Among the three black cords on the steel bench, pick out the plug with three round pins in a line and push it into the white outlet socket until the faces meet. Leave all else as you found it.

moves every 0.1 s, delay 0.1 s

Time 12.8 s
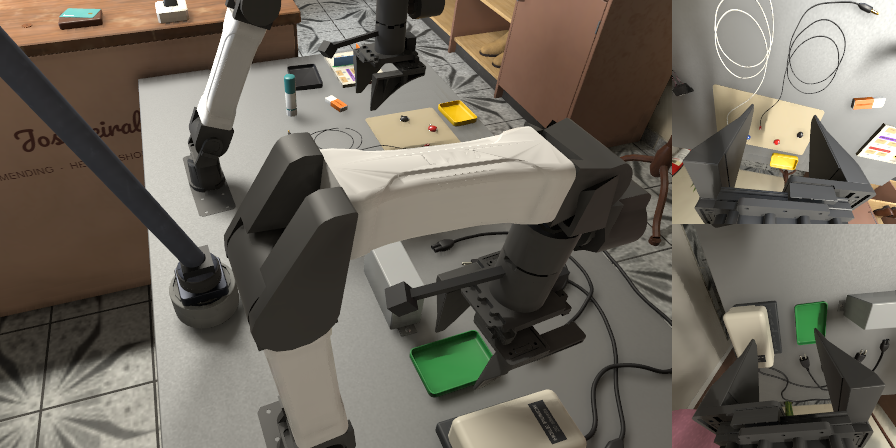C544 R533630329500600500463499593075 L512638481500600499463501593075

hold
R504502504 L502500497499503499500
R510504510500500499495 L506499491498507497500
R519507518501500498500 L512499485496511494500
R527508525501499496496 L517498479495516491500
R533509530501499495500 L519497475494518490500
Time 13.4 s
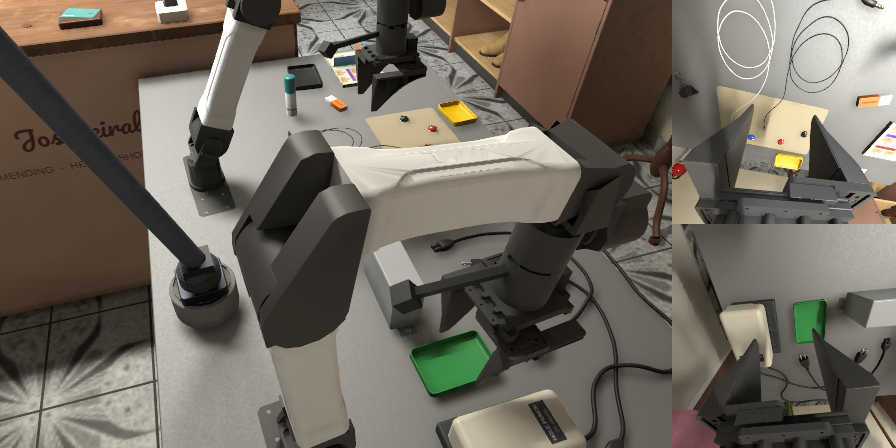C544 R535632332500600500463499593070 L513638479502600497468503595075

R535510532501500495497 L519497475494520489500
R535511534501500495500 L519496475493520489500
R535512534501500495496 L519496476493520488500
R535511534501499495500 L519496475493520488500
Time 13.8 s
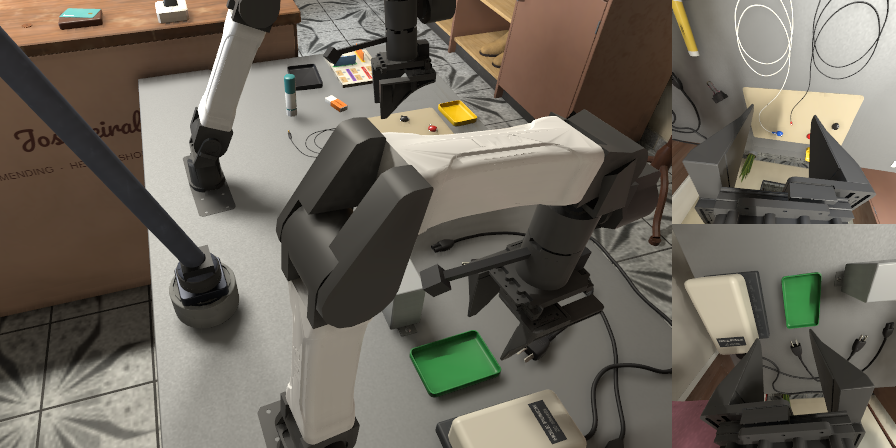C544 R545635342505600502463500593063 L520638472511599489490513599075

R535510533501499496497 L520497475494520488500
R534511532501500496500 L519497475494520488500
R533513531500500496500 L518496474493520489500
R532517531500500495500 L518496474493521489500
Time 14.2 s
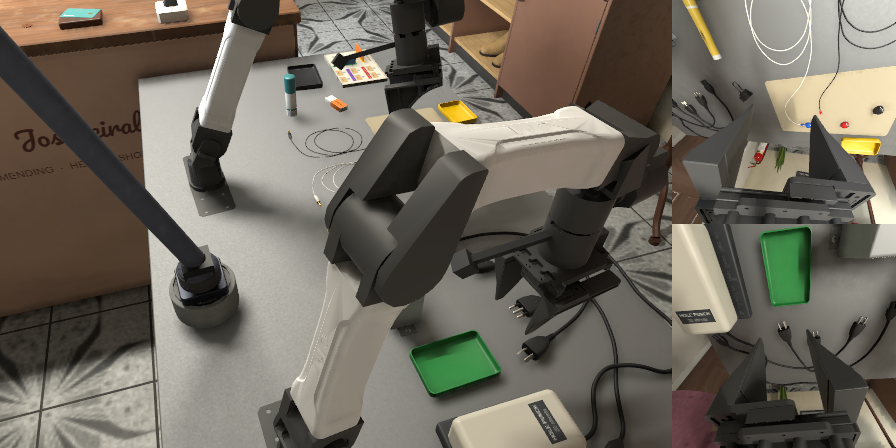C544 R556639352509599503462500593056 L526638464519596478514520597075

R531520530500499495500 L519496474493521489500
R530523530501499496500 L523496475493520488500
R528525530501500496497 L526496476493520488500
R526527527501500496500 L525498475493520489500
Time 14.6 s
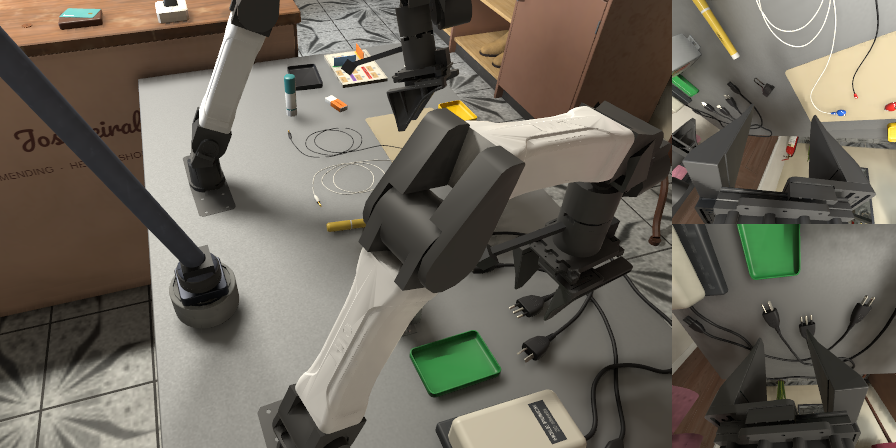C544 R566645362514599504461502592056 L532637456524591465538524589075

R523529523500500496500 L524499475493520489500
R520527517500500497500 L522500474493520489500
R516522513500500498500 L521499473493520489500
R511515509 L522499473493521489500
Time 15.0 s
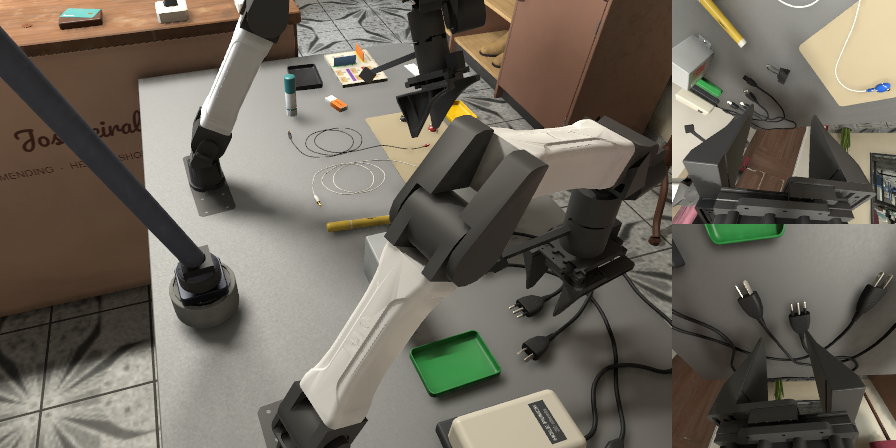C544 R574653370518598505461502592053 L539636448525585453559525577075

L523499473493521489500
R503505504500500499500 L521499473493520489500
L519499474493520490500
L517499475494519491500
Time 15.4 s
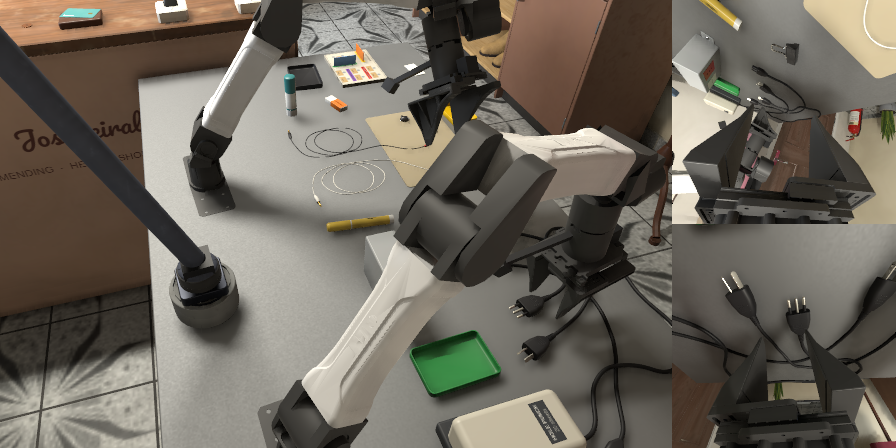C544 R576656371519598506461502592053 L546635440524577441578520559075

L516499477494518491500
L513500480495515493500
L510500483495512495500
L506501487497508497500
